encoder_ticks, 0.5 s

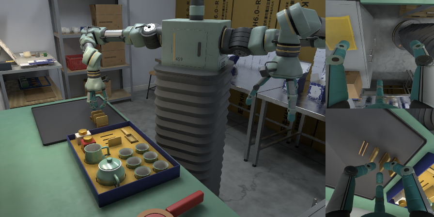R joints 56 88 -75 135 -132 92 142, 281 -398 994, 0 0 -100, 52 86 0, 21, tips 0 -19 146, 16 9 146, -16 9 147. L joints 123 75 -109 117 -118 121 -90, 375 403 1181, 0 0 -100, 0 -100 0, 142, tips 0 82 147, 71 -41 147, -71 -41 147. Torso joints 491. Base. Camera 1157 428 1456, -82 -43 -38, -47 88 0
2680,3051,1197,3585,546,3096,3664,21,0,-19,146,16,9,146,-16,9,147,3448,2903,807,3379,702,3424,1023,142,0,82,147,71,-41,147,-71,-41,147,491,0,0,2048

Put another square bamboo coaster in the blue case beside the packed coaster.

2658,3086,1182,3577,555,3043,3652,21,0,-19,146,16,9,147,-16,9,147,3448,2902,806,3378,702,3424,1023,142,0,82,147,71,-41,147,-71,-41,147,491,0,0,2048
